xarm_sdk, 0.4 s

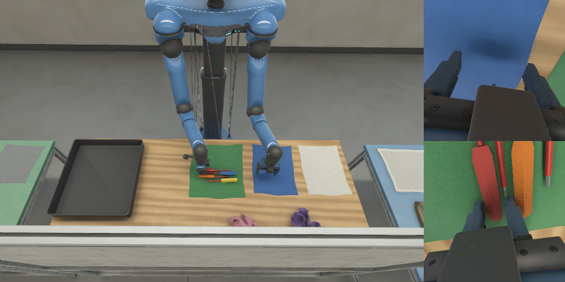R 493 -71 18, 0 0 -100, 100 -1 0, 33. L 524 302 58, 0 0 -100, -8 -100 0, 94. Base. Camera 1092 -19 1278, -54 1 -84, 0 100 1
right.set_servo_cartesian([493.1, -71.2, 18.4, -179.9, 0.1, 89.5])
right.set_gripper_position(295)
left.set_servo_cartesian([524.0, 302.1, 58.3, -180.0, 0.0, -4.7])
left.set_gripper_position(850)
base.move(0.0, 0.0, 0.0)

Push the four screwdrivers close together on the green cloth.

right.set_servo_cartesian([493.4, -71.2, 33.1, -179.9, 0.0, 89.5])
left.set_servo_cartesian([526.1, 270.3, 56.6, -180.0, 0.1, -19.8])
base.move(-0.1, -0.1, 0.0)
